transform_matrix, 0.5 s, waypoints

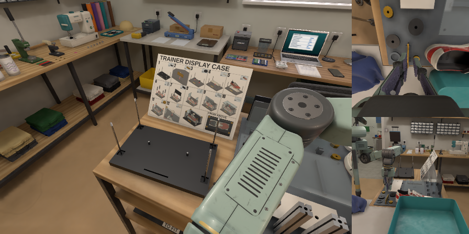R 294 -561 112, -1 0 -100, 90 -44 -1, 14. Base. Head -4 40. Camera 241 -5 538, 76 -5 -64, -6 -100 0
matrix: 0.443 0.897 -0.008 0.294 0.897 -0.443 0.004 -0.561 0.000 -0.009 -1.000 0.112; gripper: 0.014
base: 0.000 0.000 0.000
head: -0.062 0.700

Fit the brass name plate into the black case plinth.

matrix: 0.455 0.891 0.001 0.283 0.891 -0.455 0.004 -0.567 0.004 -0.001 -1.000 0.073
